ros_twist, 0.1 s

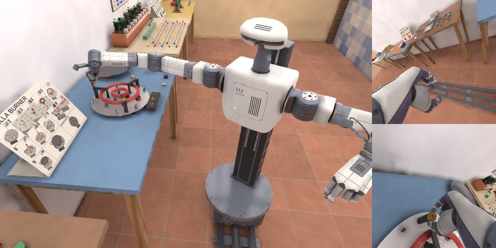R 330 -886 115, 0 1 -100, -25 -97 -1, 9, tips 13 29 124, 17 64 125, 7 43 71, -10 40 63, -21 39 56. L 420 410 223, 0 -1 -100, -94 34 0, 25, tips 15 -27 124, 24 -67 126, 7 -67 126, -10 -40 66, -21 -40 60. Base. Camera 1008 308 819, -62 -47 -63, -59 80 -1

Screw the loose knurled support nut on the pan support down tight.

right_twist: {linear: {x: 0.000, y: 0.000, z: 0.000}, angular: {x: 0.00, y: 0.00, z: 0.00}}
right_gripper: {position: 0.010}
right_thumb: {thumb_x: -0.006, thumb_y: -0.065, thumb_z: 0.009}
right_index: {index_x: -0.007, index_y: 0.065, index_z: 0.009}
right_middle: {middle_x: 0.000, middle_y: 0.000, middle_z: 0.000}
right_ring: {ring_x: 0.000, ring_y: 0.000, ring_z: 0.000}
right_little: {little_x: 0.000, little_y: 0.000, little_z: 0.000}
left_twist: {linear: {x: 0.000, y: 0.000, z: 0.000}, angular: {x: 0.00, y: 0.00, z: 0.00}}
left_gripper: {position: 0.025}
left_thumb: {thumb_x: 0.000, thumb_y: 0.000, thumb_z: 0.000}
left_index: {index_x: 0.000, index_y: 0.000, index_z: 0.000}
left_middle: {middle_x: 0.000, middle_y: 0.000, middle_z: 0.000}
left_ring: {ring_x: 0.000, ring_y: 0.000, ring_z: 0.000}
left_little: {little_x: 0.000, little_y: 0.000, little_z: 0.000}
cmd_vel: {linear: {x: 0.000, y: 0.000}, angular: {z: 0.00}}
